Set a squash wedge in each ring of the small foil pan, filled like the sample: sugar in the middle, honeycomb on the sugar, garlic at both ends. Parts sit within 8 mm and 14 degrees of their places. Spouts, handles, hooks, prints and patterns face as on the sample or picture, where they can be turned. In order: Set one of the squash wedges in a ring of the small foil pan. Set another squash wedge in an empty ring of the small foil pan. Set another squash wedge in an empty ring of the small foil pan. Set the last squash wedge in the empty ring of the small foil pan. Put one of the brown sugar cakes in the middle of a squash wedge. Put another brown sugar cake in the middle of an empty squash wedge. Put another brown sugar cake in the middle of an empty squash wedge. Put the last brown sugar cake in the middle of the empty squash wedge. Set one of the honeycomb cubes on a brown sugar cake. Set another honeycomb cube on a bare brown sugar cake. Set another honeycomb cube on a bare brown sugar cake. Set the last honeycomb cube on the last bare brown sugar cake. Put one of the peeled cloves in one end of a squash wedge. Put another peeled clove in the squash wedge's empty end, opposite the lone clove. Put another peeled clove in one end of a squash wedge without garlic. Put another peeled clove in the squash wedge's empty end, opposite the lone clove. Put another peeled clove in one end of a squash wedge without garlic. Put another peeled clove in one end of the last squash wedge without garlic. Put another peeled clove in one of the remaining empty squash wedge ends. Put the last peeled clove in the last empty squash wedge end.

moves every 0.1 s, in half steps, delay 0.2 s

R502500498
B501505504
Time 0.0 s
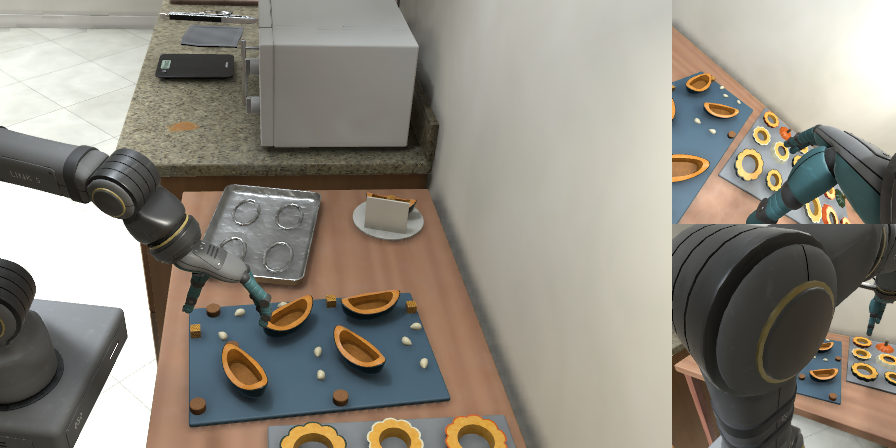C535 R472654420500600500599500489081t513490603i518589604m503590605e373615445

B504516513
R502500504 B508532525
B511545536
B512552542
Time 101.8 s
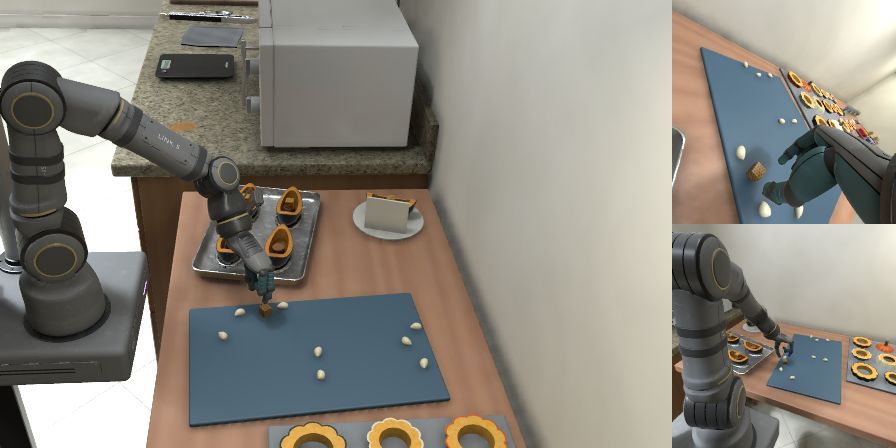C535 R476705489500600500562500422016t513519605i513560606m505536562e396614488

R516528501500504500500
R518542501500504500500
R516544501500504500500t500504500i500495500
R508536500t500506500i500493500
R504526500i500493500
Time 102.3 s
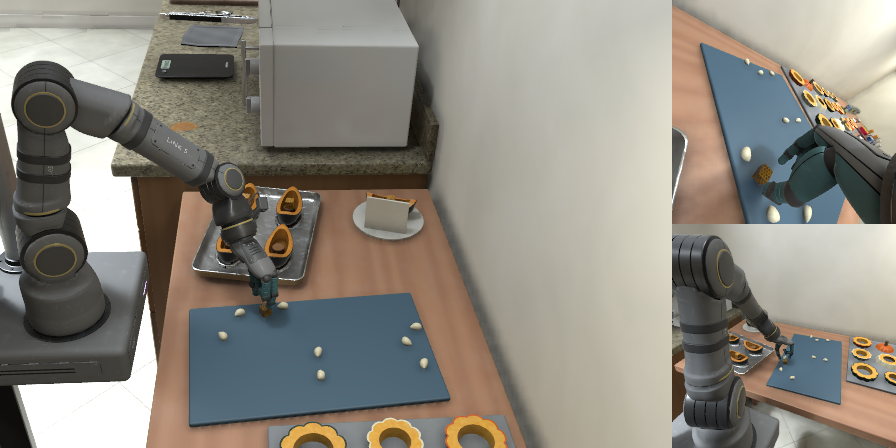C535 R478709489500600500561500420016t513519605i513560606m505536562e400615490

Rt500505500i501493500
R500506500t500505500i501493500
R500502498t500501500i500497500
Rt500504499i500494498
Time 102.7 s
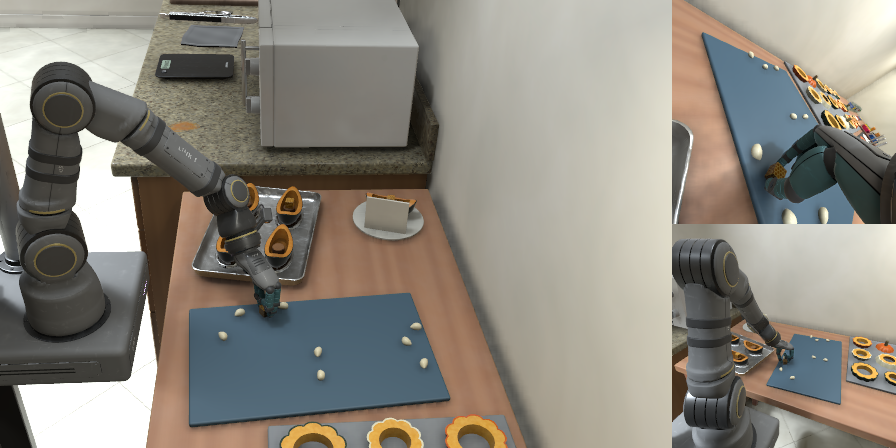C535 R479714489500600500560500420007t513524605i513553606m505536562e405616492

Rm500500498
Rt500508498i501493498
Rt501507498m500500497
hold
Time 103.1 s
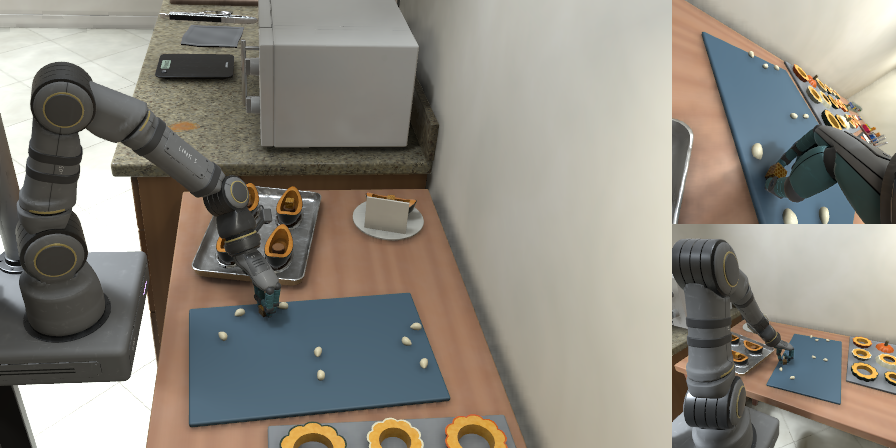C535 R479715489500600500560500420006t513525605i513551606m505536561e405616492

hold
R502488500
R502476500m500500498
R500462502500492500500
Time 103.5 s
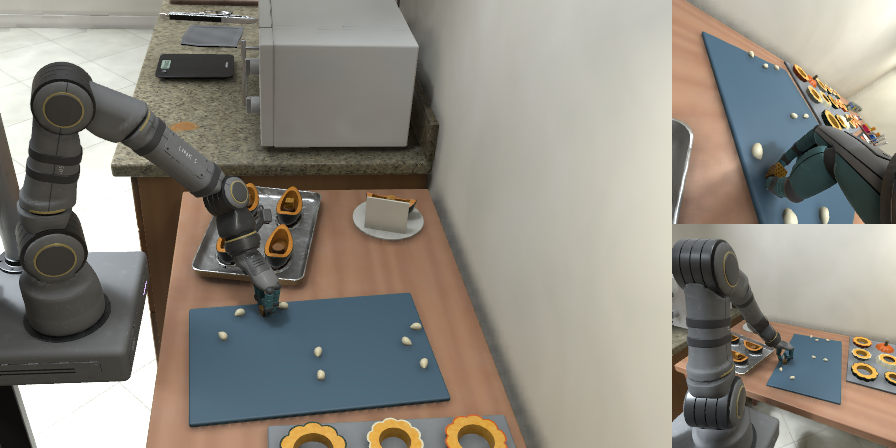C535 R479715489500600500560500420005t513525605i513551606m505536559e405616492

R500452508500484500500
R503446526500472500500
R507448548500466500500
R508460566500462500500
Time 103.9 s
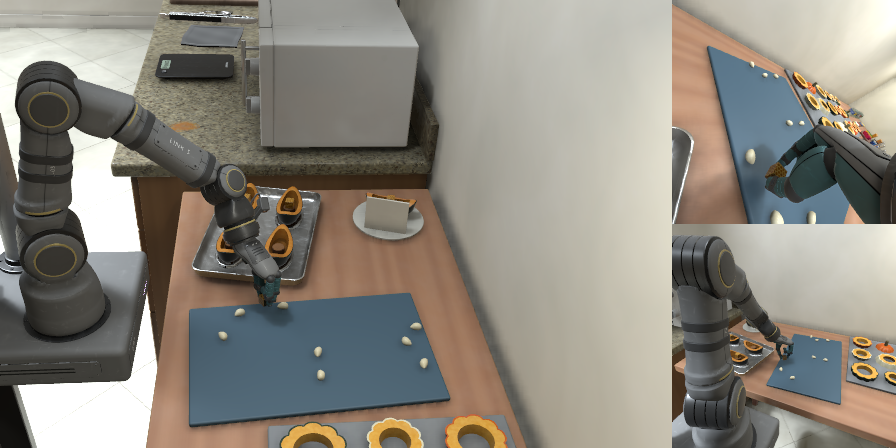C535 R479707490500600500565500424005t513525604i513551606m505536557e401615490

R508476578500462500500
R508488582500460500500
R509496586500460500500
R509500584502460500500
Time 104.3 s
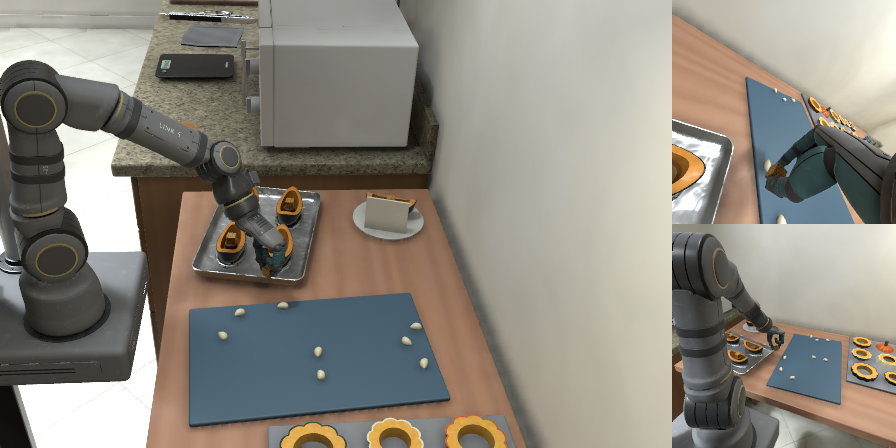C535 R480701503500600499581500442005t513525604i513551606m505536557e396614488

R509502584502462500500
R509504584502462500500
R509508584500462500500
R506516572500464500500
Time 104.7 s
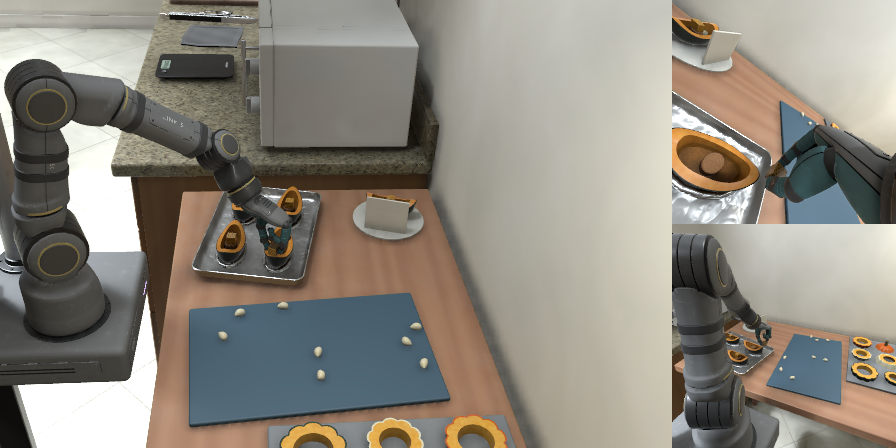C535 R482701518500600500593500464005t513525604i513551606m505536557e397614490

R505522556502470500500
R504524534502478500500
R503522518502484500500
R502520506
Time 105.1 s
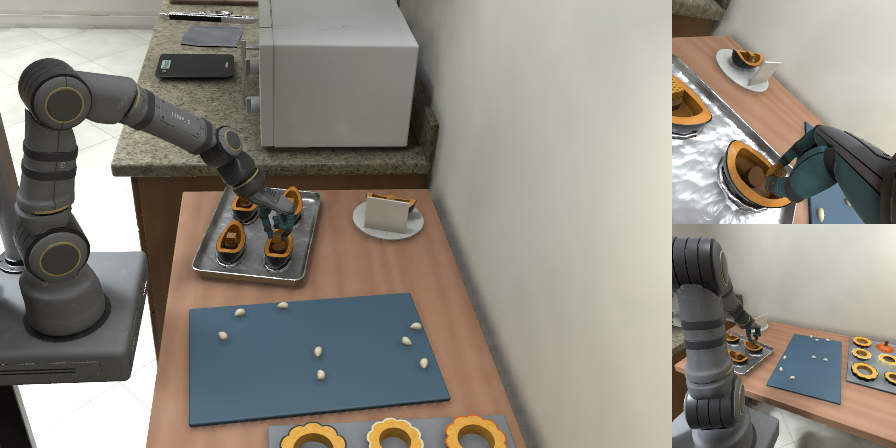C535 R483704531500600500599500485005t513525604i513551606m505536557e401615494

R502518500500496500500
R502514498
hold
hold
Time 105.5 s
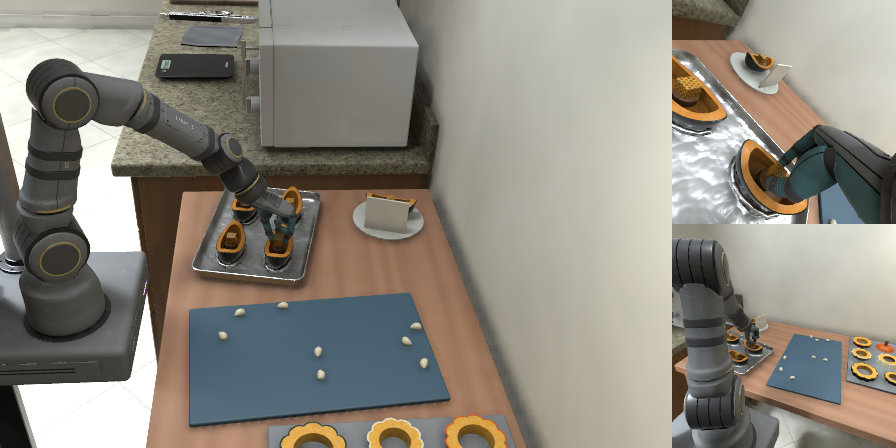C535 R483708533500600500600500490005t513525604i513551606m505536557e404616495

R500500498
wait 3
R502502498t500503499i501496499
R502504498t500499500i500499500
Ri500501500
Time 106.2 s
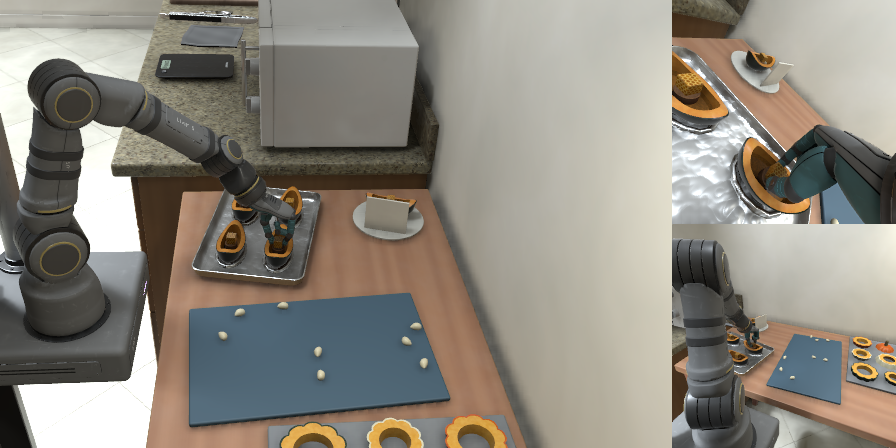C535 R483708533500600500600500490005t513525604i513551606m505536557e404616496

R500498498t500499500i499502500
R500490498t500498500i499503500
R500480500t500497500i499503500
R502470500t500495500i500507499m500500502
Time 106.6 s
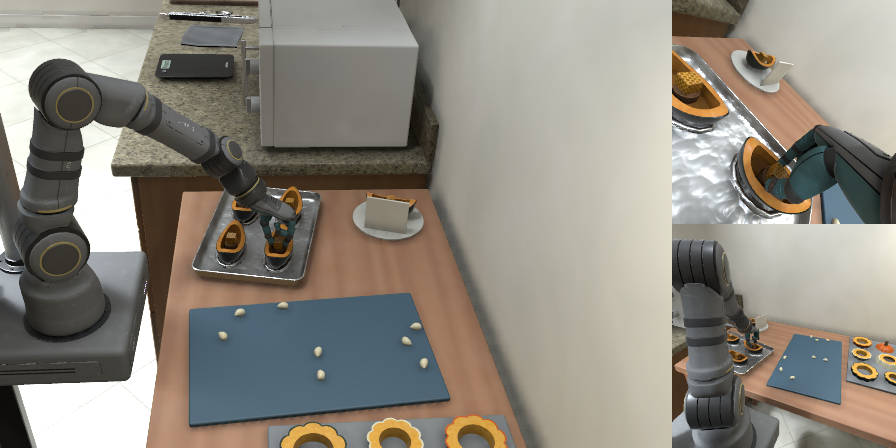C535 R483709533500600500600500490008t513524605i513552606m505536557e404616496

R502464498t500497500i500505499m500499503
R502468498t500499500
R500476498t500501500i500501500m500500502
R500488500m500500502
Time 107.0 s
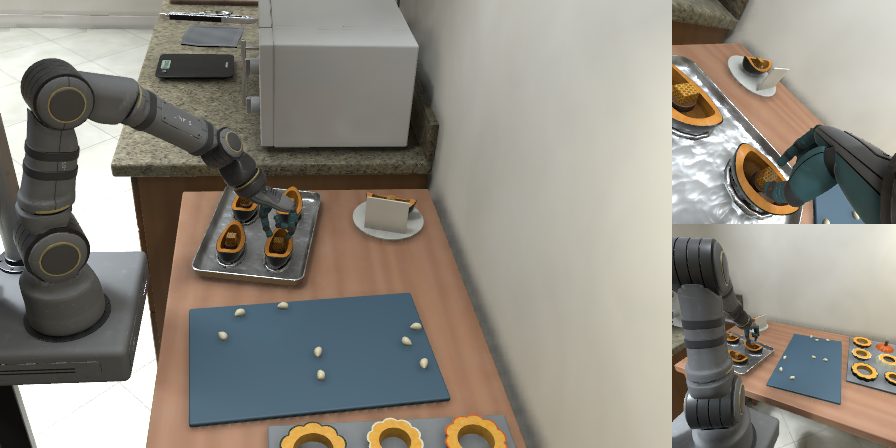C535 R483703533500600500600500490015t512520605i513558605m505536559e402615494

hold
R502498500i500499500m500501502
hold
hold
hold
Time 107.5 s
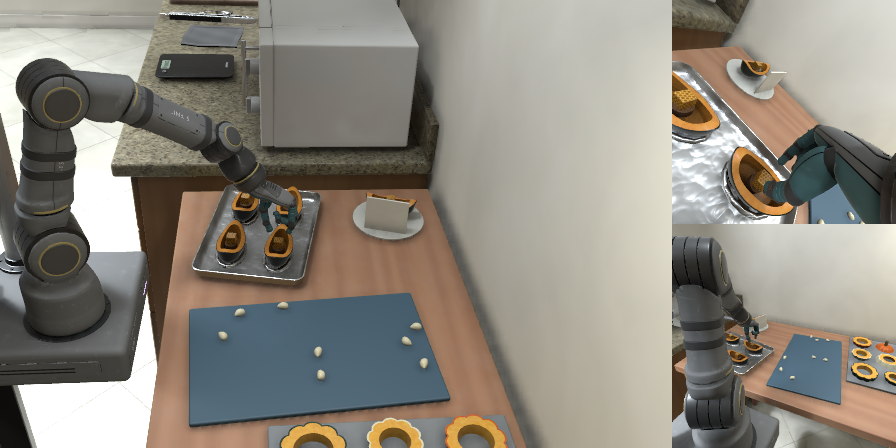C535 R483701533500600500600500490014t513521605i513559606m506536561e401615493

Rt500497501i500504501
Rt500487502i500515502
Rt500477500i500523500
Rt500473498i500524498
Rt500479497i500518497
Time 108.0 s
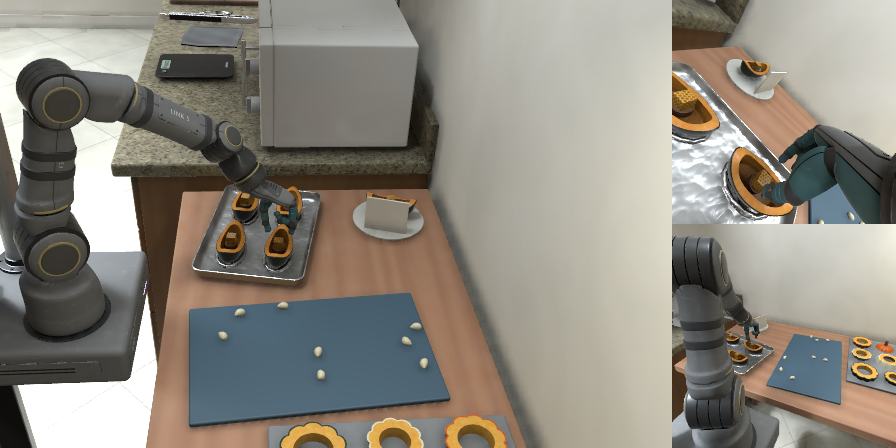C535 R483701533500600500600500490025t512514606i513567607m506537562e401615493

hold
hold
hold
hold
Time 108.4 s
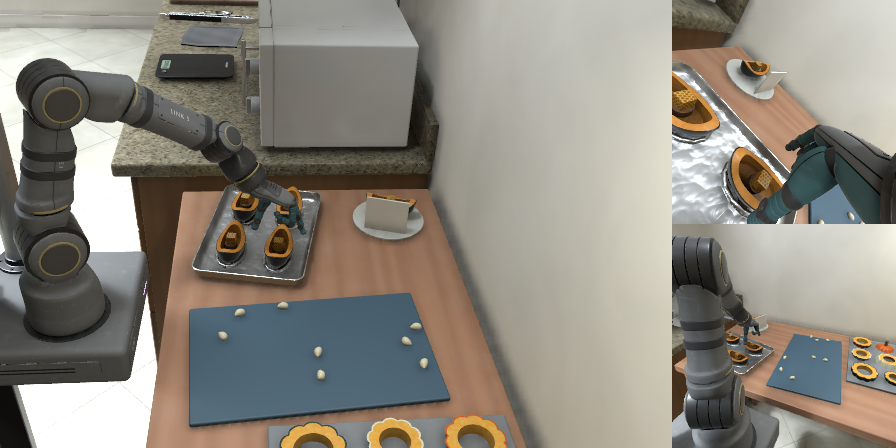C535 R483701533500600500600500490059t512490603i513587605m506537562e401615493

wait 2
R505498486t500507501i500497501
R508498472498498500500t500511498i500492497
R518496453t500514493i500488492
R525498435496496500500t500513488i500489489
R535498412494496500500t500511488i500490488
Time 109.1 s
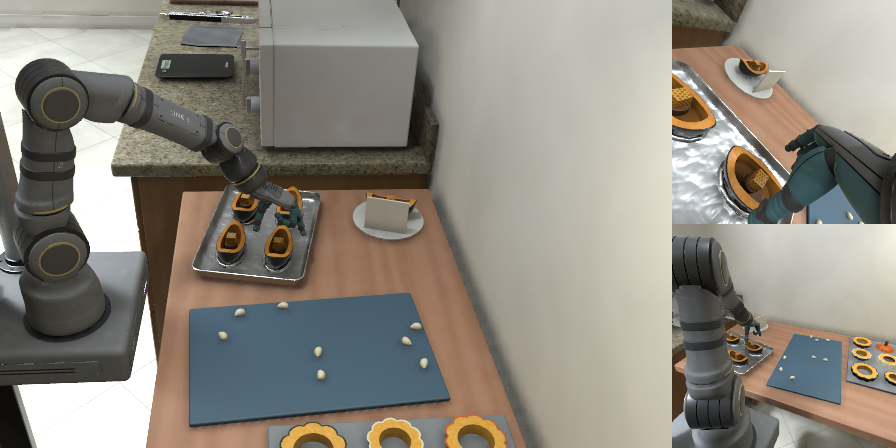C535 R484701531500600500600500491052t513495604i513583605m506537562e400615493

R540500394492494500500t501511492i501490493
R544500383492496500500t501511496i501490496
R544500379492496500500t501509499i501491499
R539498378492494500500t500504500i500495500
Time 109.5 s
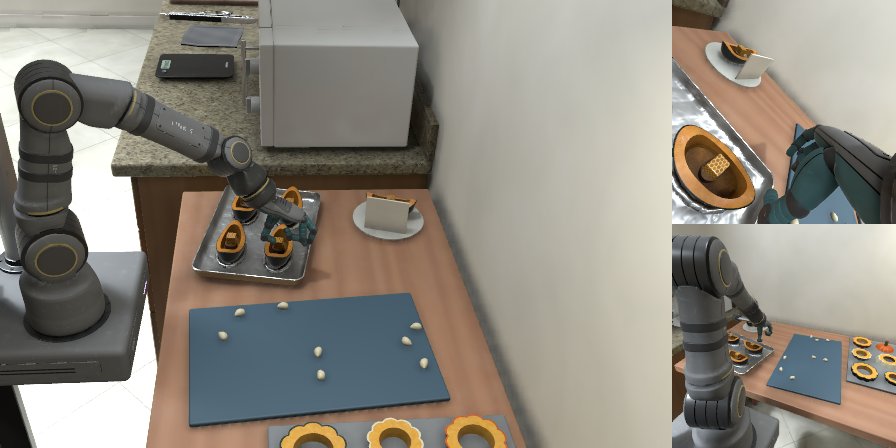C535 R489701516500600496600500493029t513510592i513568592m506537562e400615491

R536498378492494500500i500497500
R529498376492494500500
R525500376492494500500t500501500i500499500
R521500375492494500500t500499500i500499500
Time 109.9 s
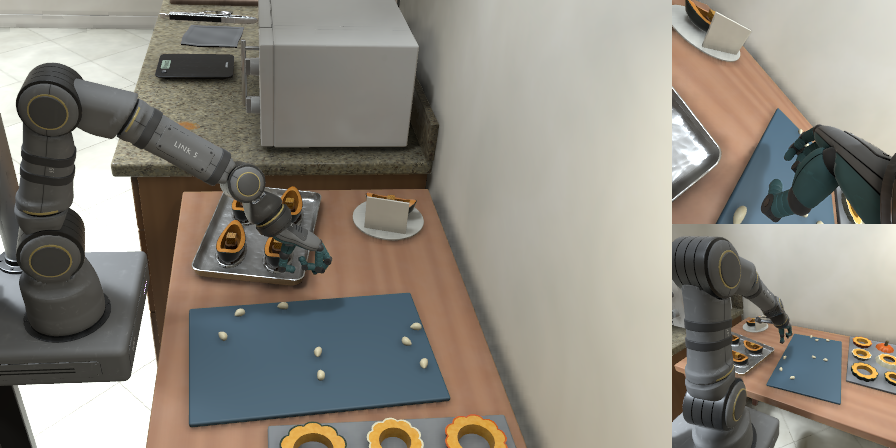C535 R497700494500600492600500497017t514518591i514560592m506537562e403615488

R515502373490494501500t500501499i500497499m500500498
R513508375490494499500i500499500m499500500
R516516381490492499500t500503499i500498499m500500499
R519532399492494500500t501501500i500501500m500500501
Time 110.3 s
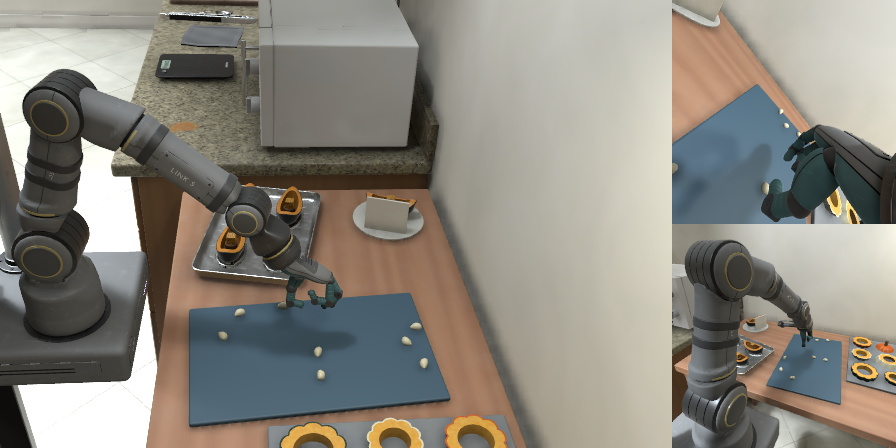C535 R501701471500599487600500500017t514518591i514558591m506537562e407616485

R520544423494494500500e546520469
R518544453494496500500
R515536475i500501501
R509522489
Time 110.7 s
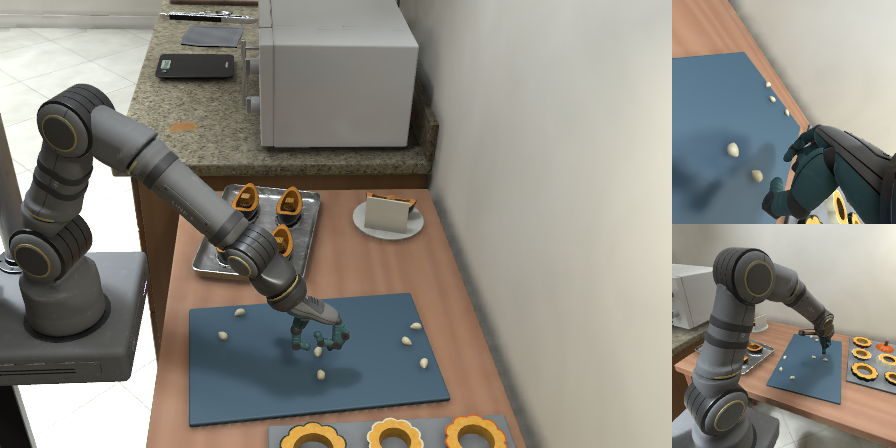C535 R504706451500598482600500504015t514520590i514558591m505537562e415619479

R506512496
R502506498
hold
hold
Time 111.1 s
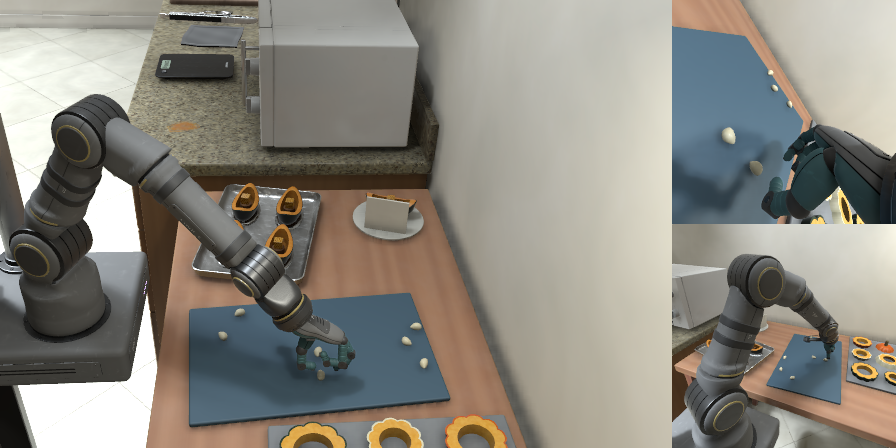C535 R506711448500598480600500505015t514520590i514559592m505537562e419621477

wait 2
R498508508500496500500
R499518514500494500500
R499528516500494500500
R499530512500494500500t500502500i500497500
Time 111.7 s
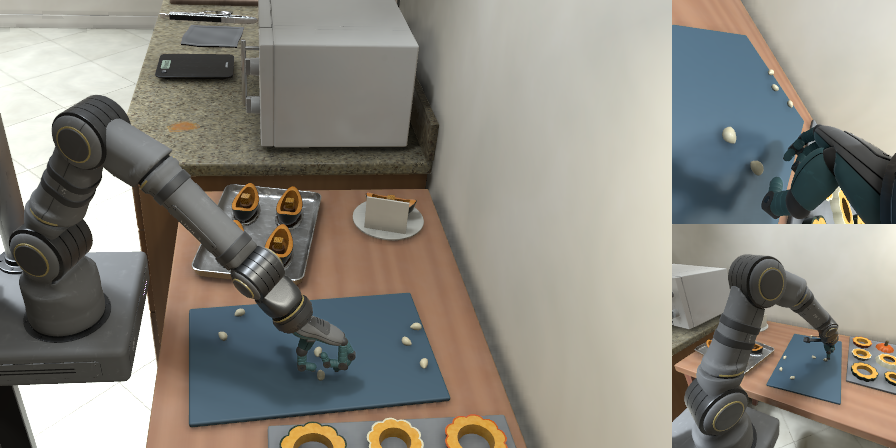C535 R506711448501598480600500505015t514520590i514559592m505537562e419621476

R500526508t500505500i500495500
R500522504i500495500
Ri501495500
R500508500t500502500i501495500
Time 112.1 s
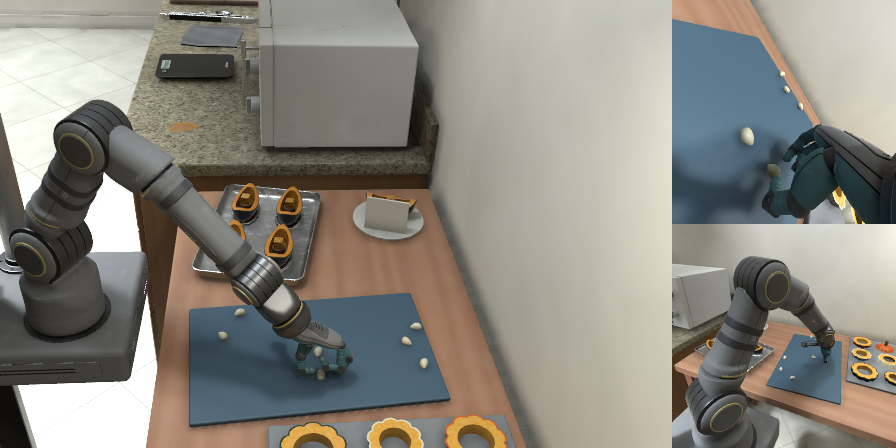C535 R506717451501598480600500509013t514521590i514557592m505537562e420622474

Ri501495500
Rt500502500i500495500
Rt500503500i500495500
Rt500503500i500495500
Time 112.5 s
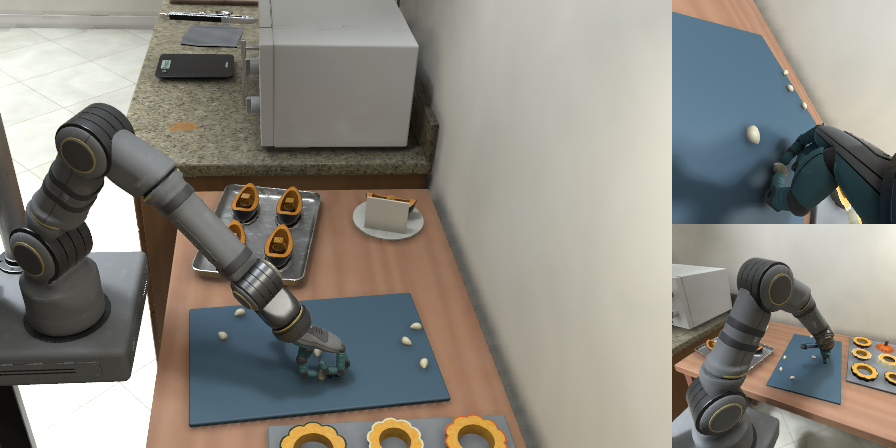C535 R506718451502598480600500509006t514525590i515551592m505537562e421623473

Rt500500499i500499499
Rm500500498
Rm500500497
Rt500503499i500497499
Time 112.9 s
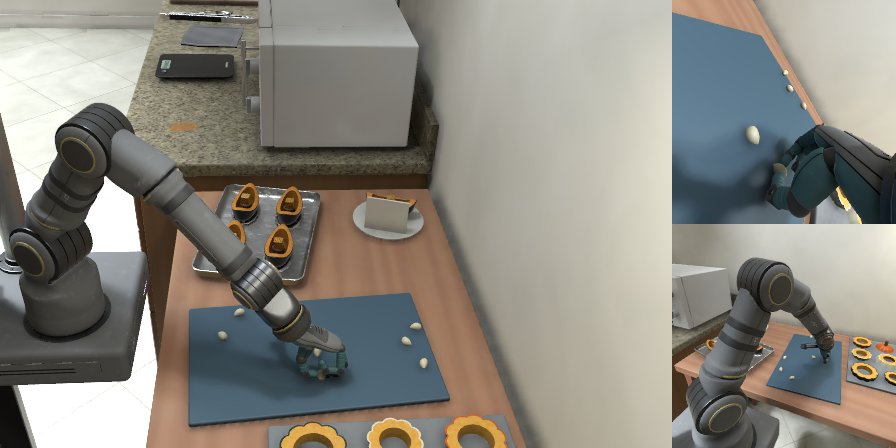C535 R506718451502598480600500509003t514526591i515548592m505537562e421623473

Rm500500498
hold
R500498500m500500499
R500488500t501502500
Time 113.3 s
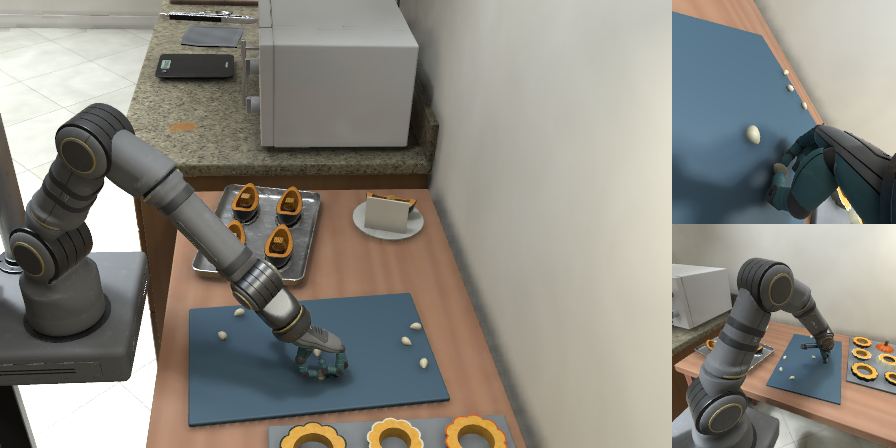C535 R506718451502598480600500509003t514526590i515547591m505537559e421623473

R500474500
R500452506502502500500
R497438516506504502500
R488436547510506501500
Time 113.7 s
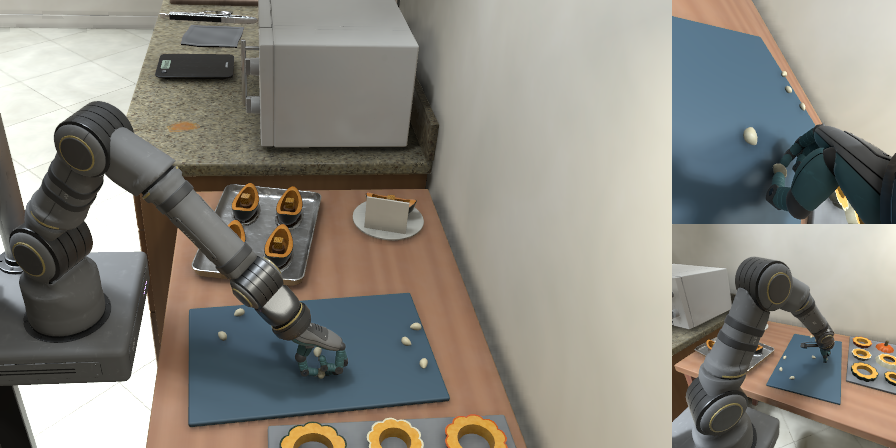C535 R506717451501598480600500509003t514526591i515547592m505537559e420622474

R480444579512510503500
R474464604512510503500
R472484614512512503500
R472496618512512503500
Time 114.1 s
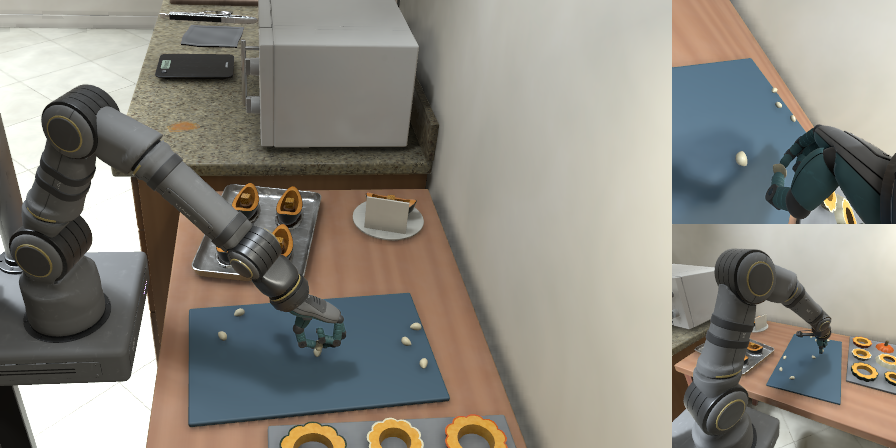C535 R504706459500599485600501506003t515526591i515547592m505537559e414618481

R472500620512512503500
R472500620514510501500
R470500620514510501500
R470500620514512501500
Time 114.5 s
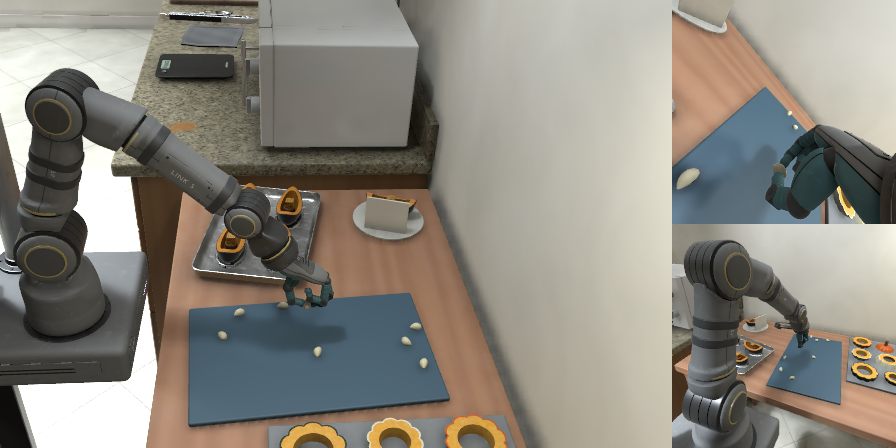C535 R498703481497600493600502498003t515526591i515547592m505537559e406616487

R470500620514512503500
R470500620514512501500
R470500620514510501500
R470500620514510501500
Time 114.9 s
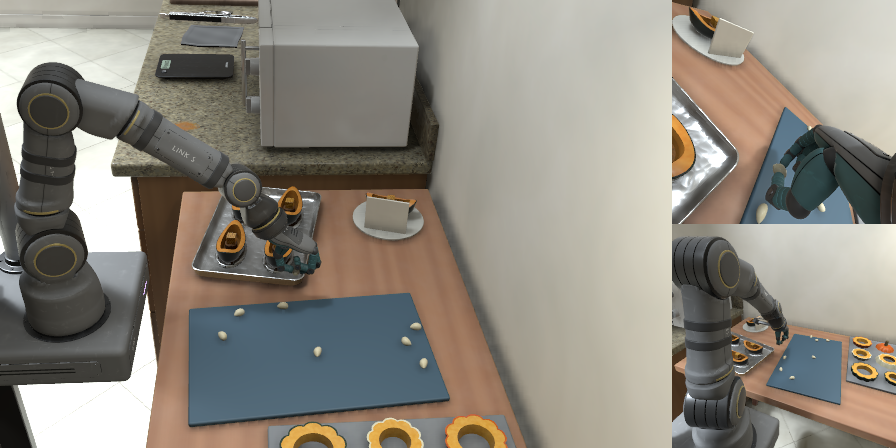C535 R493704503496600501600504492003t515526591i515547592m505537559e402615490

R472502616514512501500
R475512601512510501500
R480520583512508499500
R487528553508506500500
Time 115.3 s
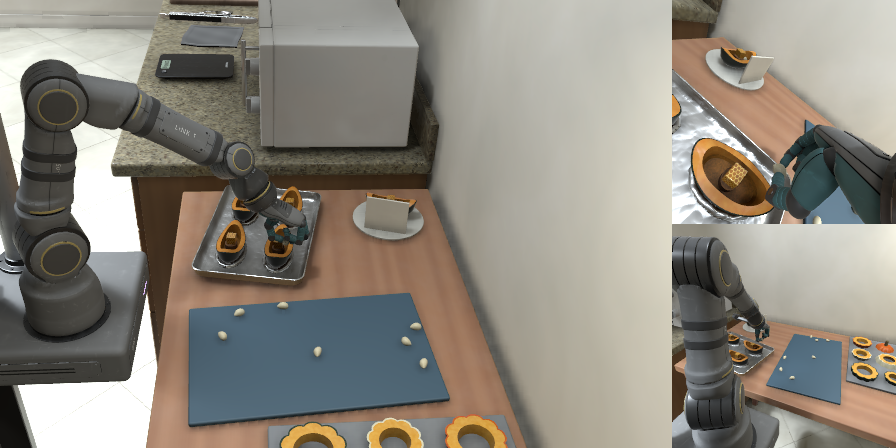C535 R487704526496599510599505486003t515526591i515547592m505537559e402615493

R493530526506504500500
R498526508
R500522500
R502514498
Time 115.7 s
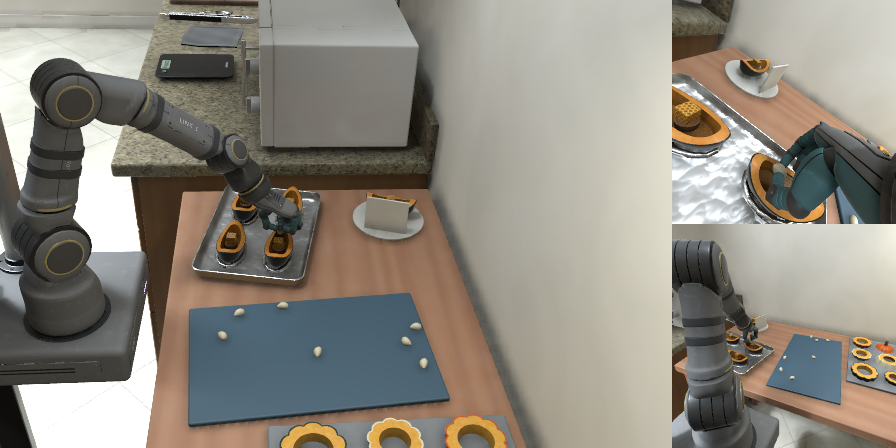C535 R484708538497599515598506482003t515526591i515547592m505537559e405616497

R502508498
hold
hold
hold
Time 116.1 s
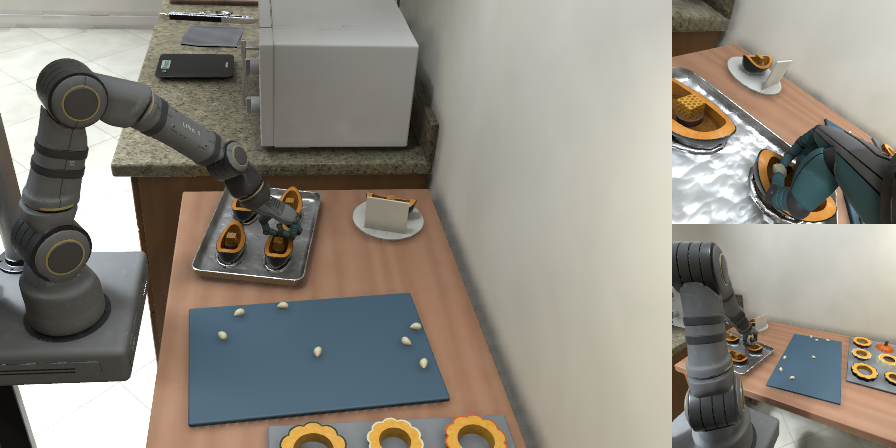C535 R484711538497599516598506482003t515526591i515547592m505537559e406617499

hold
Rt500502499i500499500
R502500498t500501500
Rt500499500i500501500
Rt500498500
Rt500498500i500502500
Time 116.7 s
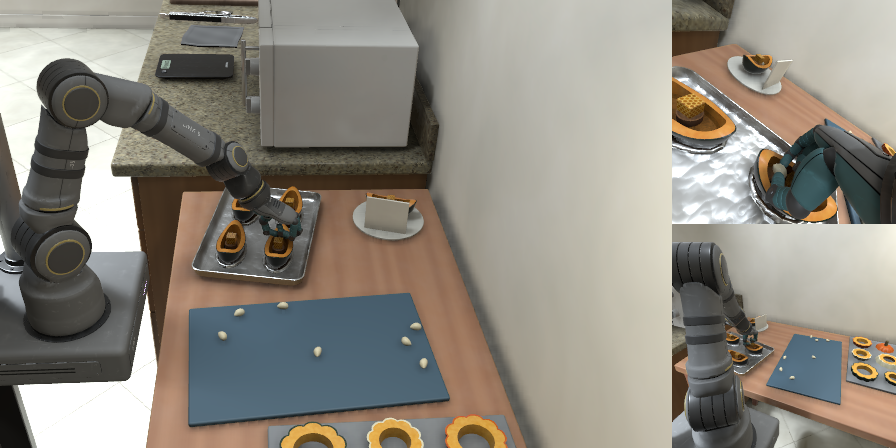C535 R484712538497599516598506482004t515526591i515547592m505537559e406617499

Rt500500499i500500499
R500498498t500497500i500503500
R500494498t500496500i499507500m500500502
R500486498t500498500
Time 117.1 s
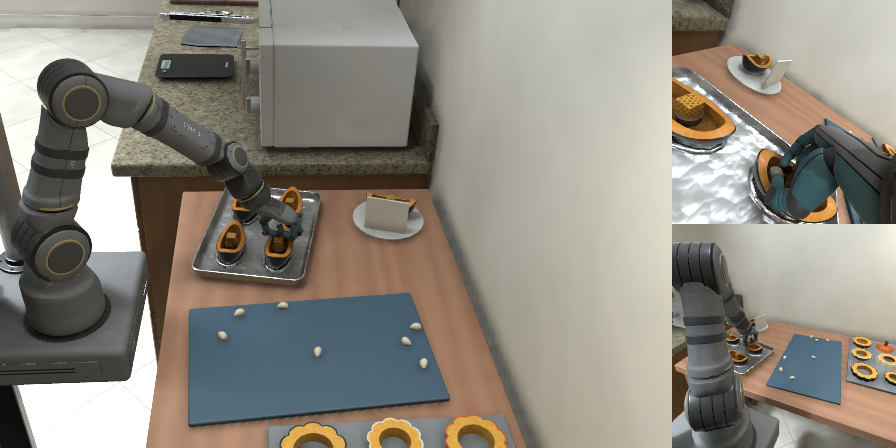C535 R484712538497599516598506482006t515524591i515549592m505537559e406617499

R502476496i499505500m500500503
R513466483498500500500t500501500
R528462466498502500500t500499500i500503500m500500502
R549470441496502500500
